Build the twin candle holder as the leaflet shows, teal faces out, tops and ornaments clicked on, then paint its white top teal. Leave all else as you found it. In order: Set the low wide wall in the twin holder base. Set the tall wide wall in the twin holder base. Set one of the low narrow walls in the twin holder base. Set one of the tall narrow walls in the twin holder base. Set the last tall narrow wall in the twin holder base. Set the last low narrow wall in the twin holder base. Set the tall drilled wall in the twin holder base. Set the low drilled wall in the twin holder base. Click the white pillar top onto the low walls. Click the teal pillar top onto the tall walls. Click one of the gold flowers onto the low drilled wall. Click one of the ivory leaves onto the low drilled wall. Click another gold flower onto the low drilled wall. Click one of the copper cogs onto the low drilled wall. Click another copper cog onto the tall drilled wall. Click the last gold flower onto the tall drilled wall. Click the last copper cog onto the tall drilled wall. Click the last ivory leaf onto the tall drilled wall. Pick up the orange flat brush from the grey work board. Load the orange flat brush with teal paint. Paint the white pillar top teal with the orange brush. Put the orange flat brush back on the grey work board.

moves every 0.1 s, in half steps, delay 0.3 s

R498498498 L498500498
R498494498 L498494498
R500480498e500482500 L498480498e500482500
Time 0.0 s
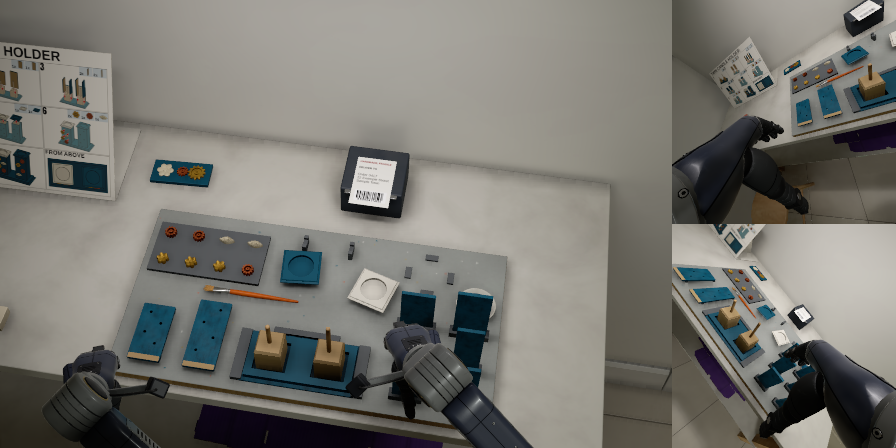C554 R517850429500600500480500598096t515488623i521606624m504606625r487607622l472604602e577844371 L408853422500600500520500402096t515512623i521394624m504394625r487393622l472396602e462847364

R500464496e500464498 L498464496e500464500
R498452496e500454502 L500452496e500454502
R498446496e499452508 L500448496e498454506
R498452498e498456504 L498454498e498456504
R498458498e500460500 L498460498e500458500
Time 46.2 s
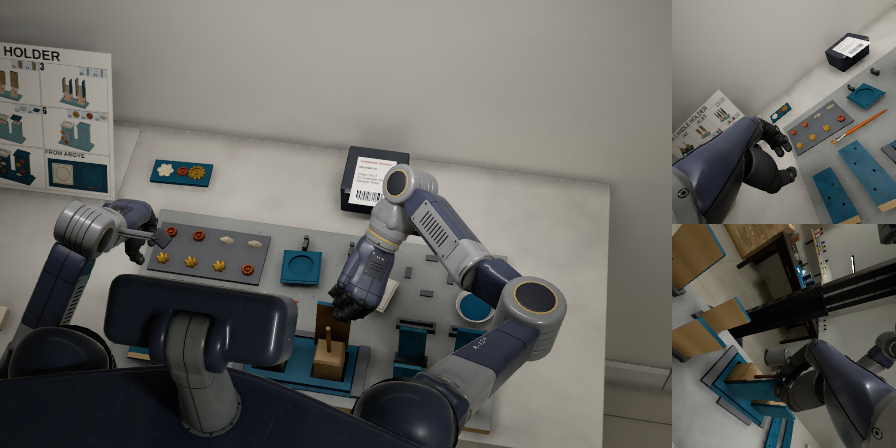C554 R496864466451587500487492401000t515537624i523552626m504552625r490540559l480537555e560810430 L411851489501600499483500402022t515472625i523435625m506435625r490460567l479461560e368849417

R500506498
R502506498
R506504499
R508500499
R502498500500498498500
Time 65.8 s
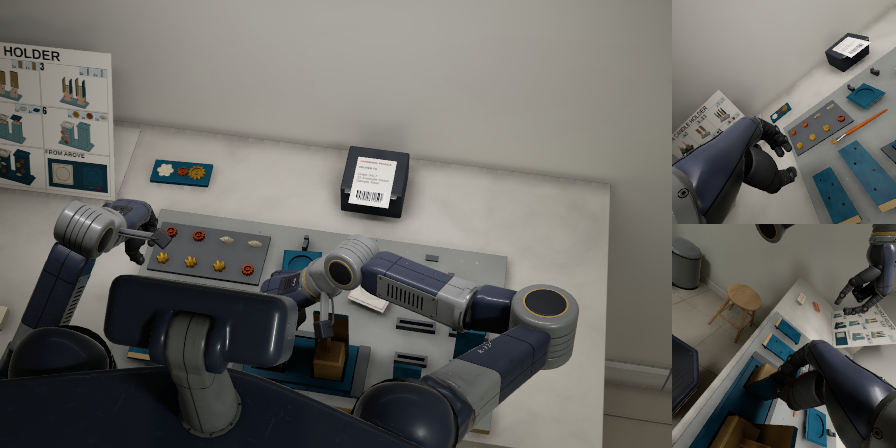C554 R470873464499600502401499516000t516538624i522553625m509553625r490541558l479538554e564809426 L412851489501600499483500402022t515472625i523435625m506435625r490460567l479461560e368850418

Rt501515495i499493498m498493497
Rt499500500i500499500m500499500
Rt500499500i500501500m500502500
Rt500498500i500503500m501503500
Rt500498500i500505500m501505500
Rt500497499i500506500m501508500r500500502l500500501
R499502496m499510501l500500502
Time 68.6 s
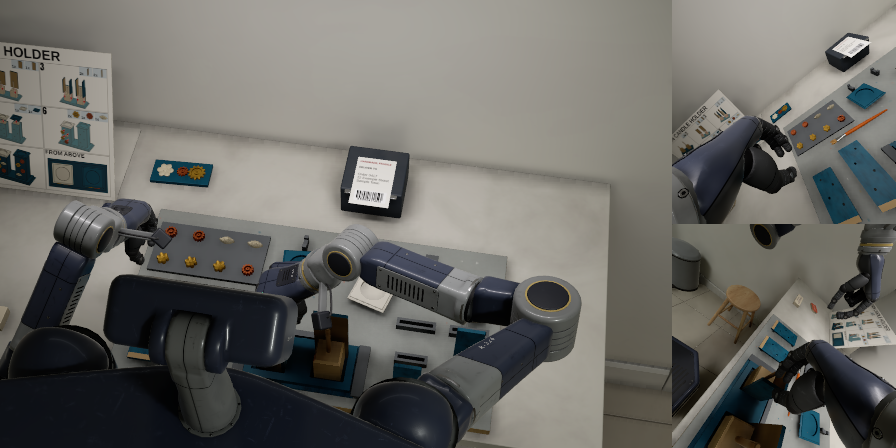C554 R470866464499600501402499518015t515532625i524562625m506562625r490540566l478539559e565805427 L411851489501600499483500402022t515472625i523435625m506435625r490460567l479461560e368850418

R560474493500534500500e540466452
R562480492500536500500
R564486492500536500500
R564488494500534500500
R564490494498534500500
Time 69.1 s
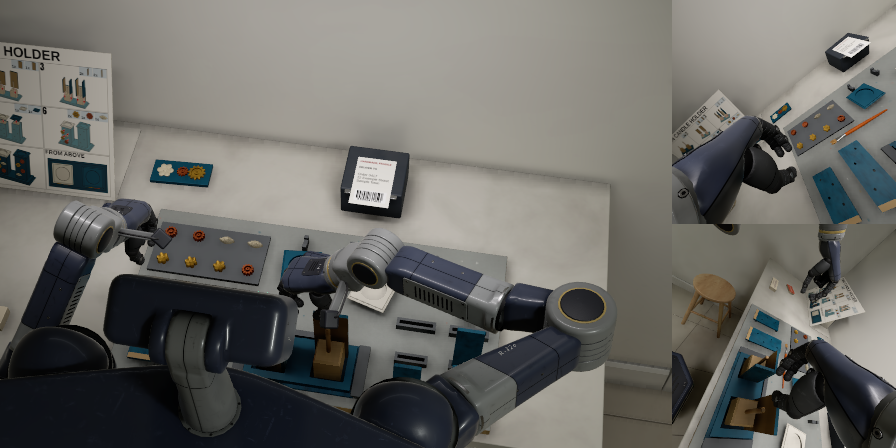C554 R482857463500600501411499546022t515528624i524565625m506565625r490540566l478539559e575795417 L411851489501600499483500402022t515472625i523435625m506435625r490460567l479461560e368850417

R564492494498536500500e522482447
R564494492500536500500
R564496492500534498500
R564496492500534498500
R564496494500536500500
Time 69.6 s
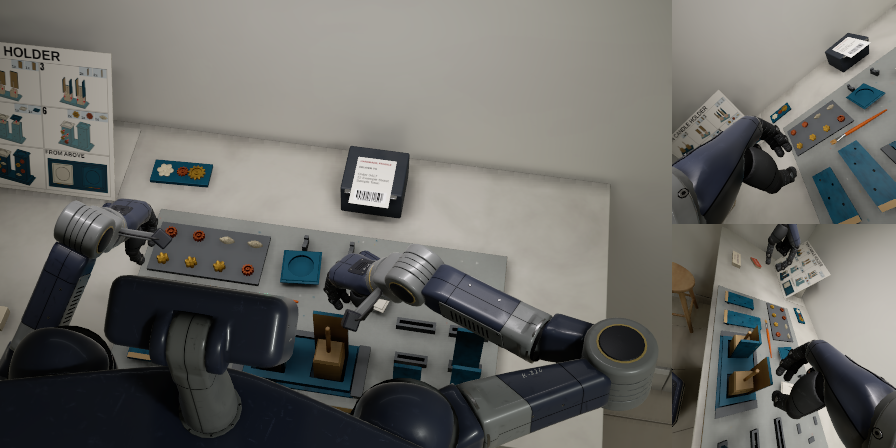C554 R500854462499600501432499573022t515528624i524565625m506565625r490540566l478539559e583791401 L412850489501600499483500402022t515472625i523435625m506435625r490460567l479461560e368849418

R564498494500536500500
R564502494500534500500e506498454
R564502494500534500500e504496456
R564502494500534498500
R564504494500536498500
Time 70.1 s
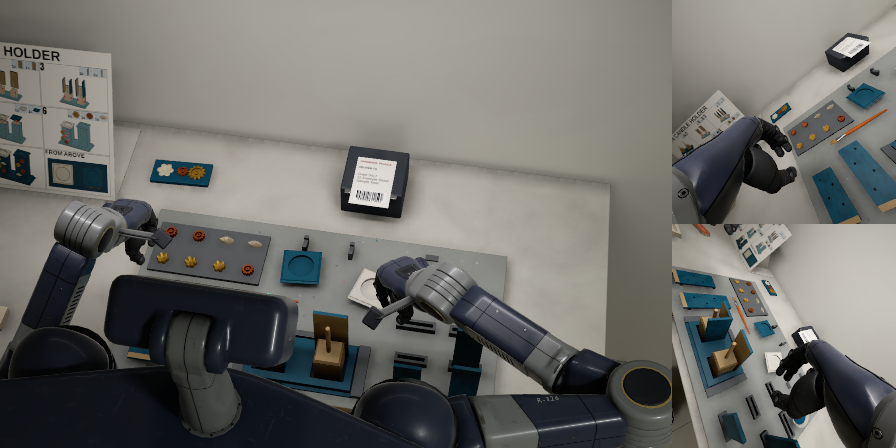C554 R518853461500600501460499592022t515528624i524565625m506565625r490540566l478539559e588791385 L412851489501600499483500402022t515472625i523435625m506435625r490460567l479461560e369849417

R564508492500536500500
R562510492500534500500
R556512493500532500500e498506478
R548516495498530500500
R534516496500522500500
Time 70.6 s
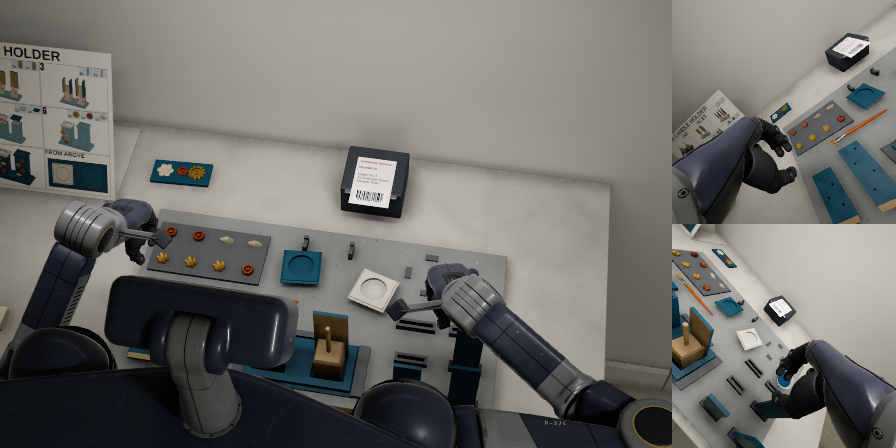C554 R535855459500600501493499600022t515528624i524565625m506565625r490540566l478539559e588793373 L412850489501600499483500402022t515472625i523435625m506435625r490460567l479461560e368850418

R520512498500514498500
R510506498500508498500
R502500498
hold
hold
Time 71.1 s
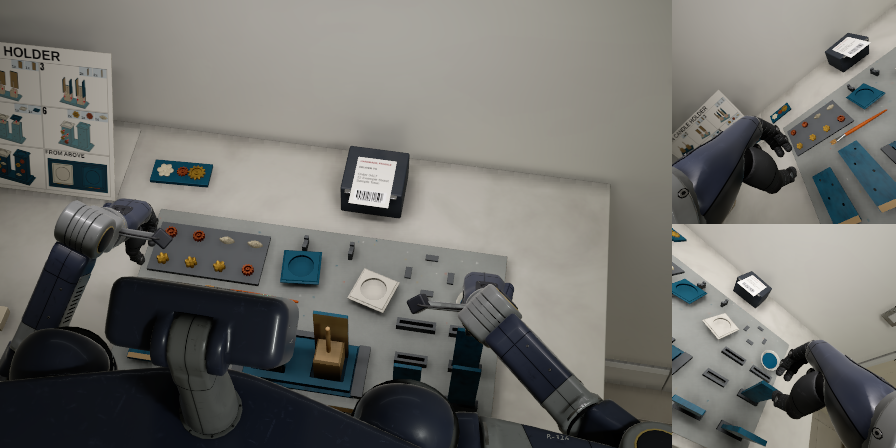C554 R547859459500600500516500599022t515528624i524565625m506565625r490540566l478539559e588796368 L412850489501600499483500402022t515472625i523435625m506435625r490460567l479461560e368850418

R500518498
R498536498
R498540498
R497534496
R499520496
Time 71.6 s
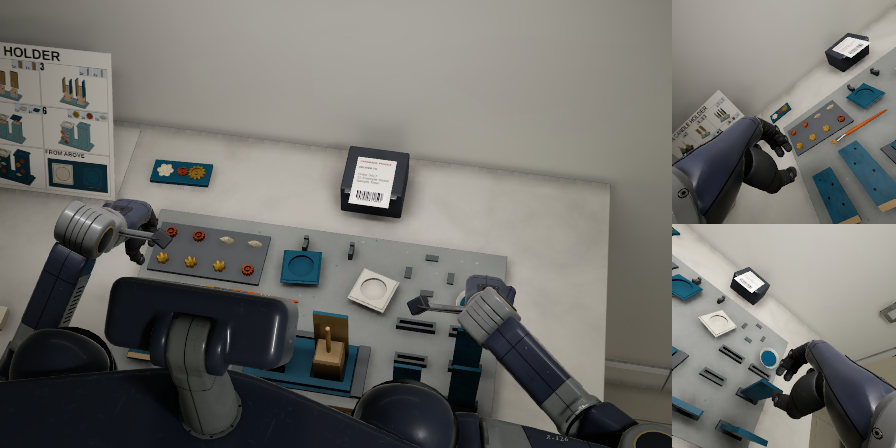C554 R547862459500600500518500598022t515528624i524565625m506565625r490540566l478539559e588797368 L412850489501600499483500402022t515472625i523435625m506435625r490460567l479461560e368850418

hold
hold
hold
Rt500504500i500496500m500496500
hold
Ri500496500m500496500
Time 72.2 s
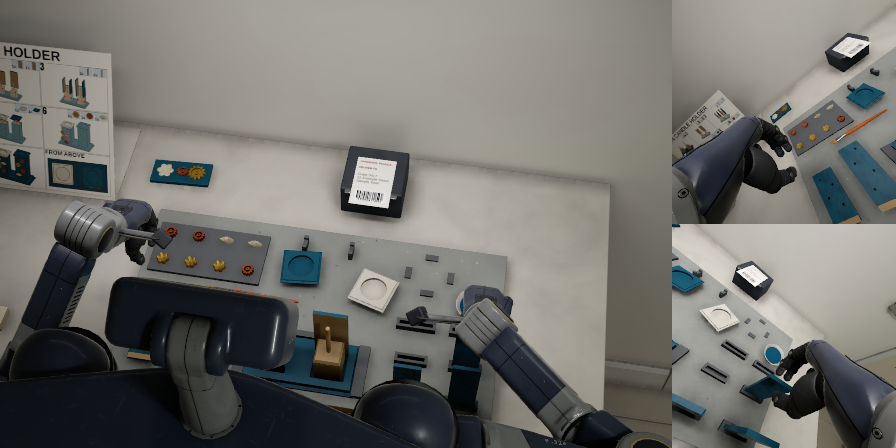C554 R547868458500600500518500598022t515528624i524565625m506565625r490540566l478539559e588803368 L412850489501600499483500402022t515472625i523435625m506435625r490460567l479461560e368850418

Rt500503500i500496500m500495500
Ri500496500
Rt500503500i500496500m500495500
Ri500496500m500495500
Rt500503500i500496500m500495500
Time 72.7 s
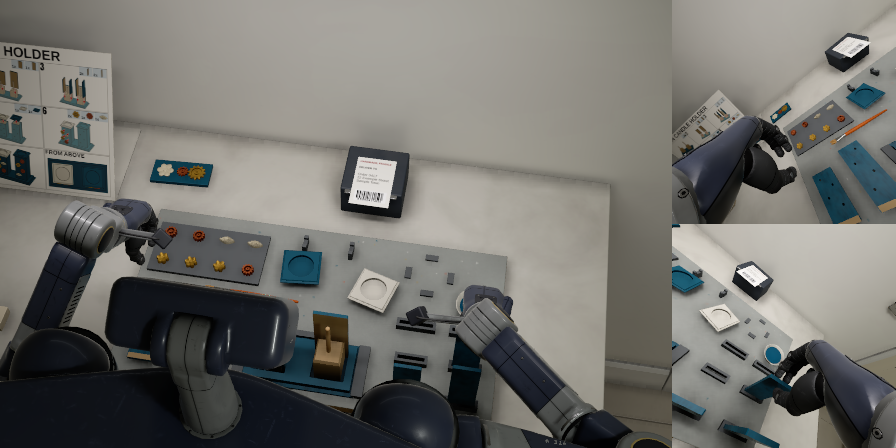C554 R547868458500600500518500598011t515533624i524559625m506559625r490540566l478539559e588803368 L412850489501600499483500402022t515472625i523435625m506435625r490460567l479461560e368850418

Rt500503500i500496500m500495500
Rt500498500i500495500m501500500
Rt501505498i499498499m500497498
Rt502517494i498494497m499493496r500501498l500500498
Rt503527489i497491495m499488493r500500497l501500497
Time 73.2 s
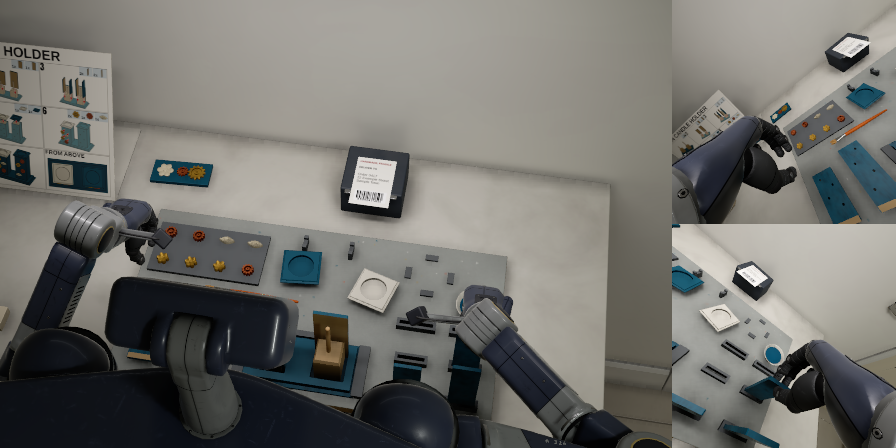C554 R547868458500600500518500598004t515535624i524554625m506553626r490540566l478539559e588803368 L412850489501600499483500402022t515472625i523435625m506435625r490460567l479461560e368850418

Rt503527489i497489495m499488493r500500497
Ri498488495m499487493r500500497l501501498
Rt503525489r500500497l501500498
Rr500500497l500500498
Rr500500497l500500498
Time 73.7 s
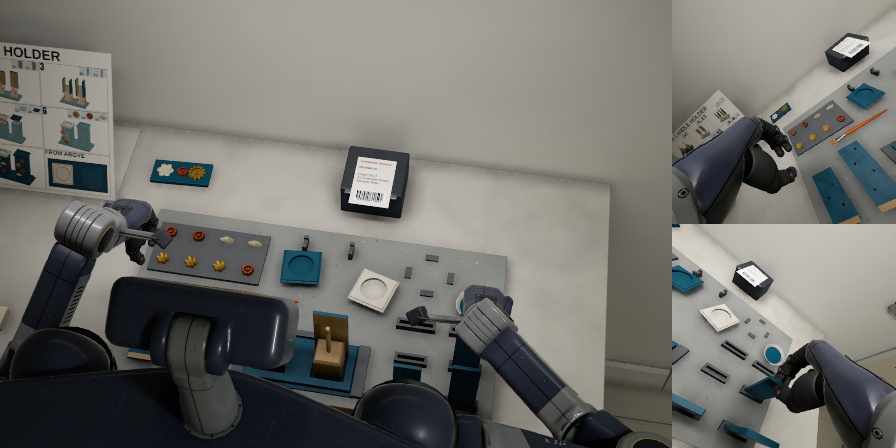C554 R547868458500600500518500598000t515538623i522553625m507553625r490540563l479539557e588803368 L412850489501600499483500402022t515472625i523435625m506435625r490460567l479461560e368850418

hold
Rl501498500
Rr500500499
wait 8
R498482498
R498466498e503470506
R500464498
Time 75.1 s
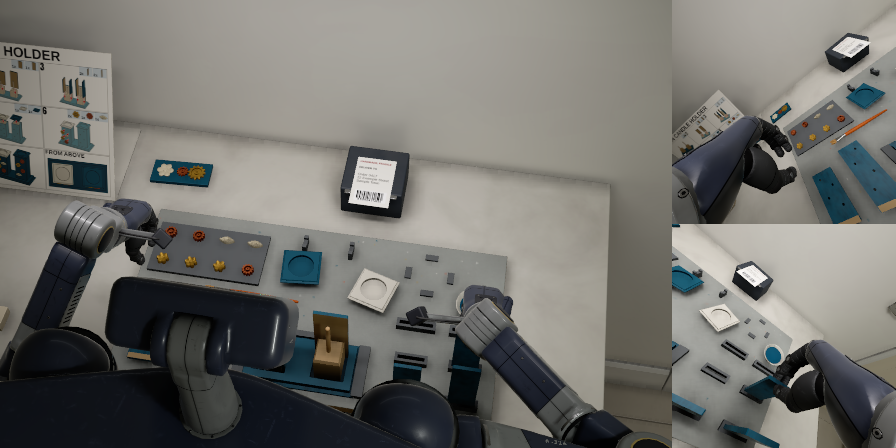C554 R547868458500600500518500598000t516537624i525553625m509553625r491540559l479538554e588803368 L412850489501600499483500402022t515472625i523435625m506435625r490460567l479461560e368850418

R500470498
R500482498
hold
hold
R494492499500492500500
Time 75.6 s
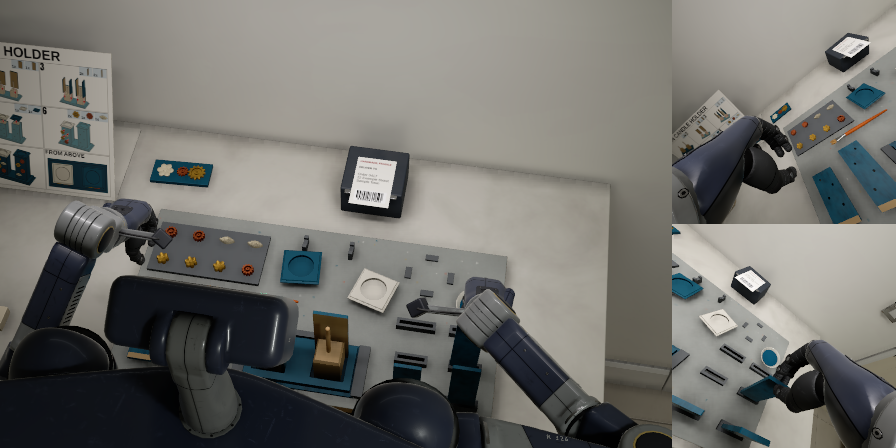C554 R547861458500600500518500598000t516538624i525553625m509553625r491540559l479538554e588797368 L412850489501600499483500402022t515472625i523435625m506435625r490460567l479461560e368850418

R487484498500482500500
R477480496502472500500
R471482495502466502500
R467484496502462502500
R463486499502462500500e500470512
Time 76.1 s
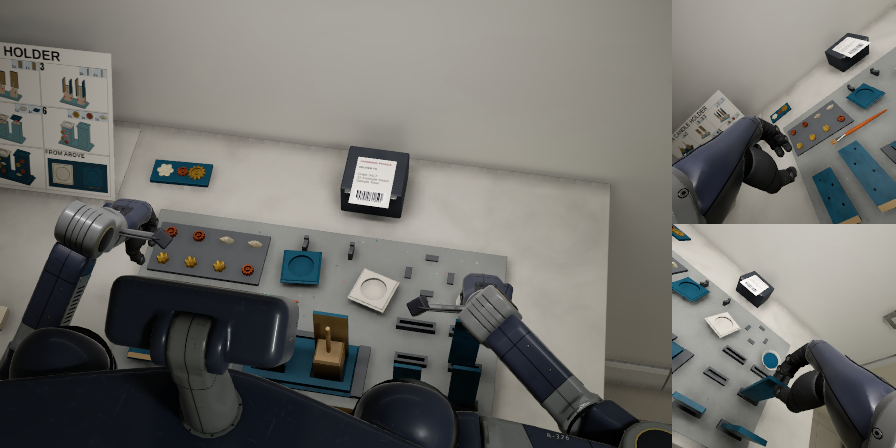C554 R546859459500600500511500599000t516538624i525553625m509553625r491540559l479538554e588795368 L412850489501600499483500402022t515472625i523435625m506435625r490460567l479461560e368850418

R461490499500462500500
R463492497500462500500
R463492497502462502500
R460492495502462502500
R460494495502462500500
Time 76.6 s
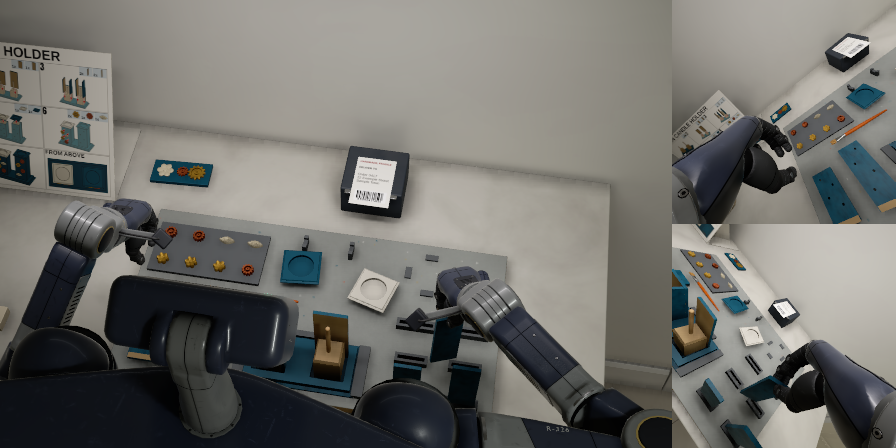C554 R537855458500600501476499597000t516538624i525553625m509553625r491540559l479538554e588788370 L412850489501600500483500402022t515472625i523435625m506435625r490460567l479461560e369849418

R461496497502462500500
R461496499500462502500
R461496497500462502500
R463498497502462500500e500518533
R460498495502462500500e497516537
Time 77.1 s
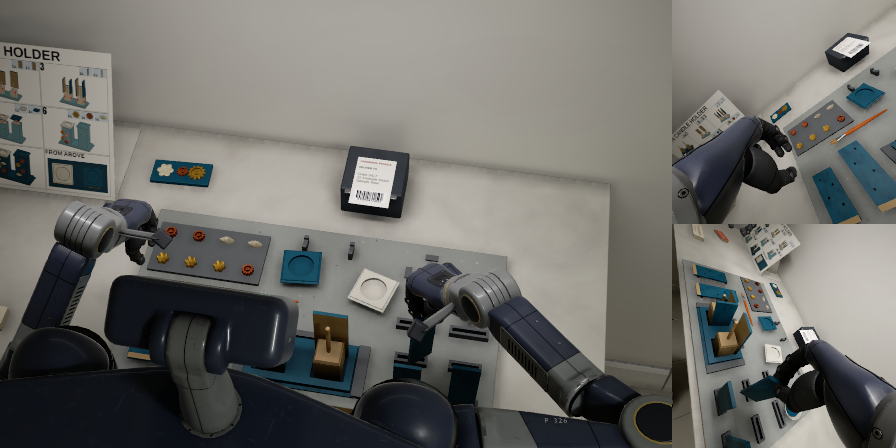C554 R526854458499600503443497582000t516538624i525553625m509553625r491540559l479538554e588789374 L412850489501600499483500402022t515472625i523435625m506435625r490460567l479461560e369849417

R460498495502462500500
R461500497502462500500
R463500499502462500500
R463502497500462502500
R461502497500462502500e489518547
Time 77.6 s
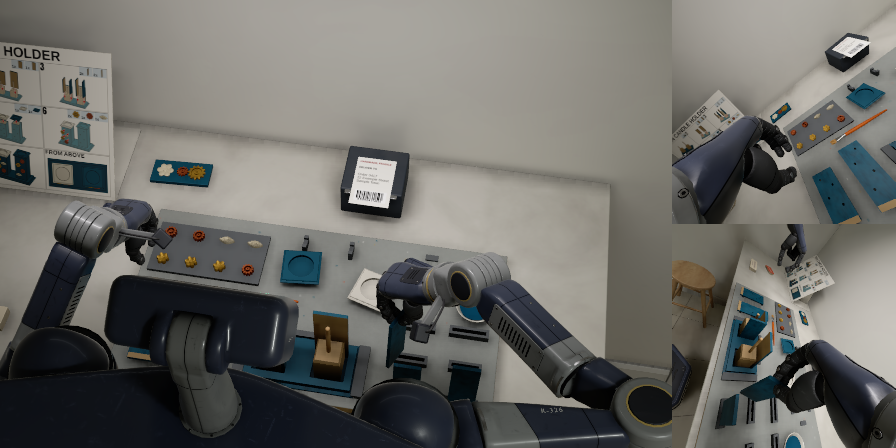C554 R516853457498600503418496557000t516538624i525553625m509553625r491540559l479538554e588794383 L412850489501600499483500402022t515472625i523435625m506435625r490460567l479461560e368849418

R461504497502464500500e487510549
R455512496502476500500e485510548
R450522495500488500500
R463526499
R478524502
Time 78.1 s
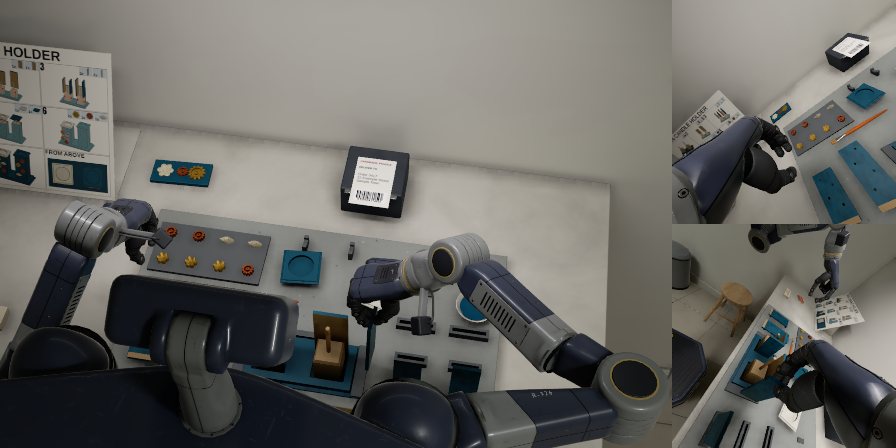C554 R505854457496600503403496524000t516538624i525553625m509553625r491540559l479538554e585800395 L412851489501600499483500402022t515472625i523435625m506435625r490460567l479461560e368850418

R486524503
R493522503
R496512503
R498504498
hold
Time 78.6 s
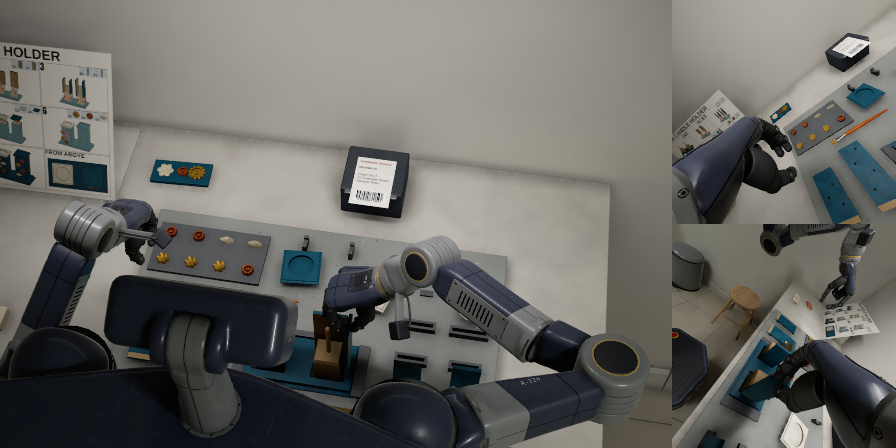C554 R496861457496600503402496518000t516538624i525553625m509553625r491540559l479538554e582803403 L412850489501600499483500402022t515472625i523435625m506435625r490460567l479461560e368850418

hold
hold
R496500499
R491502498502500502500
R493504497
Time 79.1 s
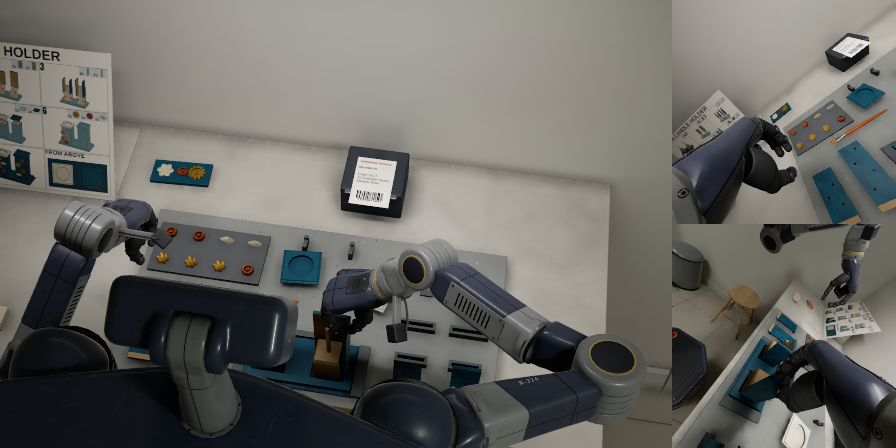C554 R496863458496600503402496519000t516538624i525553625m509553625r491540559l479538554e581804403 L412851489501600499483500402022t515472625i523435625m506435625r490460567l479461560e368850418

R498506498
R500506498
R500506498
R502506500
R502504502
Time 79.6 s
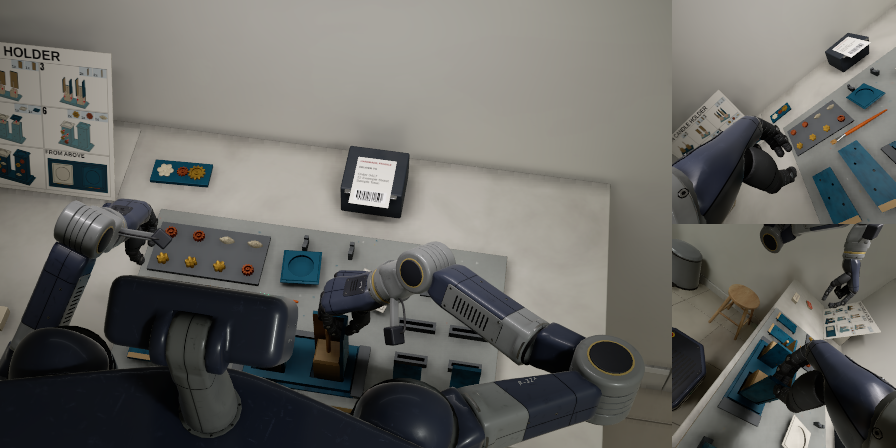C554 R495864458495600504402495518000t516538624i525553625m509553625r491540559l479538554e581805404 L412851489501600499483500402022t515472625i523435625m506435625r490460567l479461560e368850418

R502502502
hold
hold
hold
R500502500500500498500e499492506
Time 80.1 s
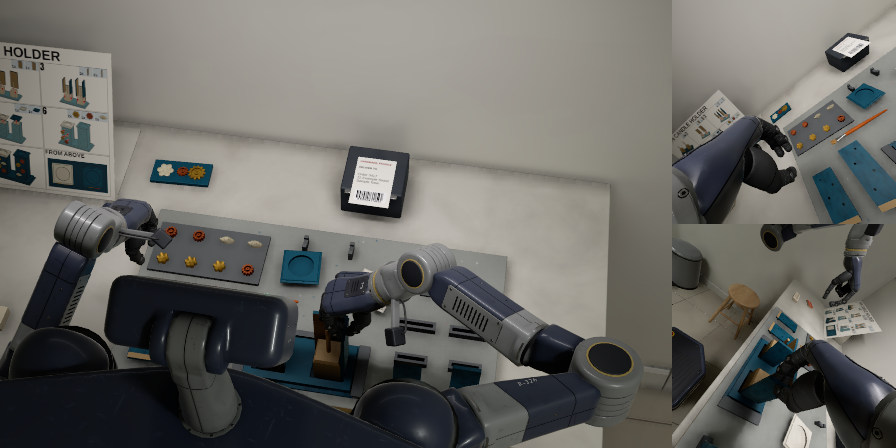C554 R495866459495600504402495518000t516538624i525553625m509553625r491540559l479538554e581807404 L412851489501600499483500402022t515472625i523435625m506435625r490460567l479461560e368850418

R498504502
R498506502498500498500
R498506500
hold
R500500498
hold
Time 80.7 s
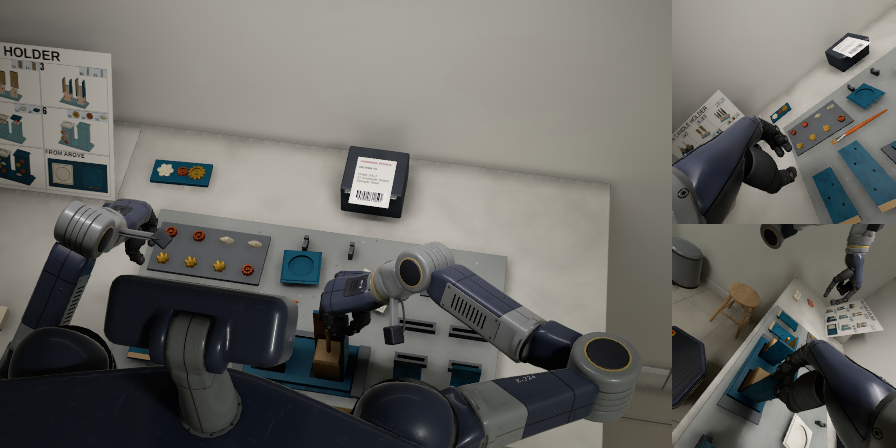C554 R495867459496600503402496519000t516538624i525553625m509553625r491540559l479538554e580806405 L412851489501600499483500402022t515472625i523435625m506435625r490460567l479461560e368849418

hold
Rt501513496i498494498m498493497
Rt499500500i500499500m500499500
Rt500499500i500501500m500501500
Rt500498500i500503500m500503500
Rt500497499i500504499m500504499
Ri500504500m501505500
Rt500497500m501505500
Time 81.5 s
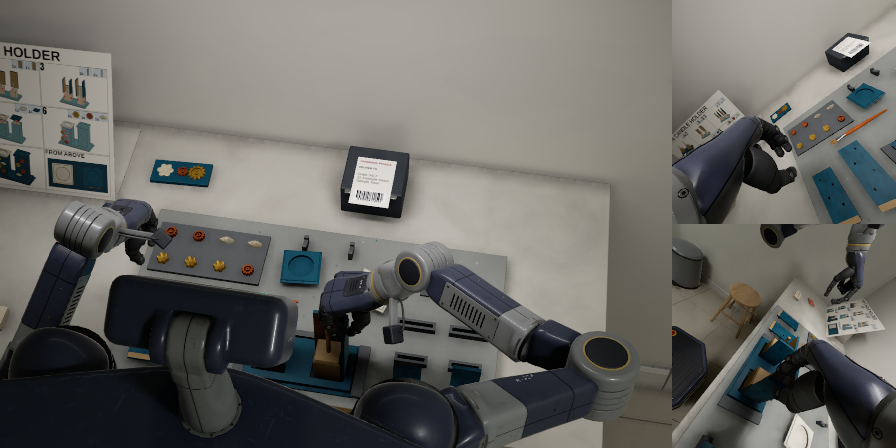C554 R495867459497600503402496519004t516535624i525554625m509554625r491540559l479538554e580806405 L412851489501600499483500402022t515472625i523435625m506435625r490460567l479461560e368849418

Rt501500500m501505501
Rt500502500m501505501
Rt500502500m501505501
hold
Rm502504502
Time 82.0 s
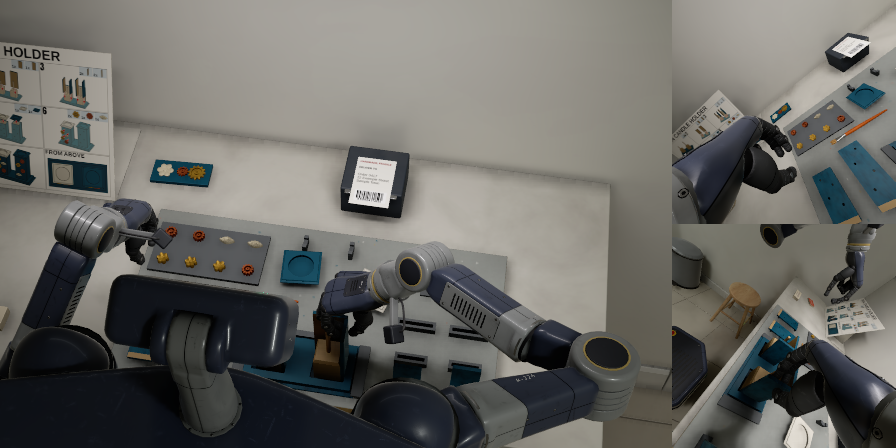C554 R495867459496600503402496519010t516532624i525558625m509557624r491540559l479538554e580806405 L412851489501600499483500402022t515472625i523435625m506435625r490460567l479461560e368849418

R499492496
R499478496
R500470498
R500472498i500502500m498501499r500500502l500500502
R500480498t499499500i499502500m497500499
R500490500i499502500r499501504l500501504
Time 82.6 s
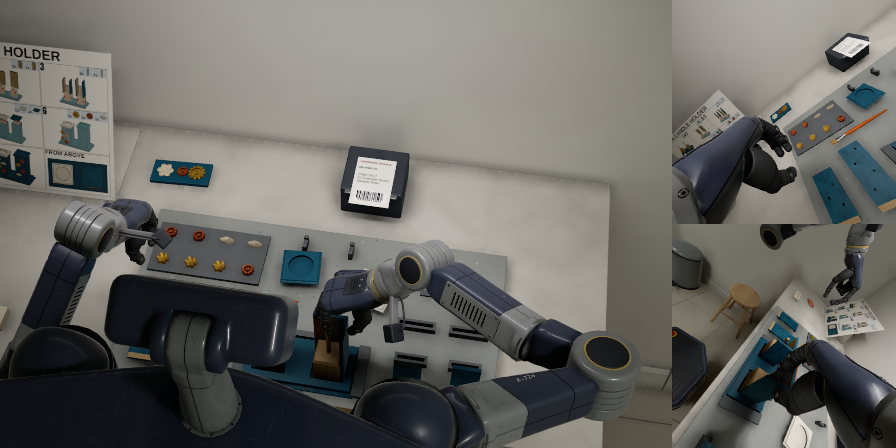C554 R495865459496600503402496519011t516534624i525558625m511561626r491540559l479538554e580805405 L412851489501600499483500402022t515472625i523435625m506435625r490460567l479461560e368850418

Rt499499501m497499500r499500504
Rr500500504l500501503
Rr500500502
R508492499500504498500r500500502 L511496494
R521480502500512498500e510480486 L532490486
